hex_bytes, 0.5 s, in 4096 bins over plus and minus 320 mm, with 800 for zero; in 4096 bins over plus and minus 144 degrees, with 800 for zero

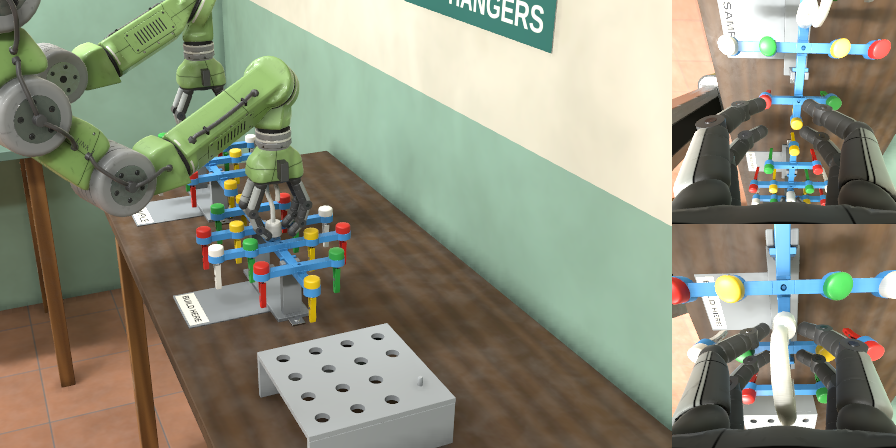R -105 621 1358, 0 100 0, 92 0 39, 30, tips 18 -23 146, 18 23 146, -18 22 146, -18 -22 146. L -268 549 1672, 0 100 0, 92 0 38, 40, tips 18 28 147, 18 -28 147, -18 -28 147, -18 28 147. Base. Camera 1584, 0 41 91, 100 0 0

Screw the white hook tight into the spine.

8798085C98037FD75ED5280081D8008007E98008007E77FF800819800800800800800800800AFD800800800800800800800800800800800800800800800
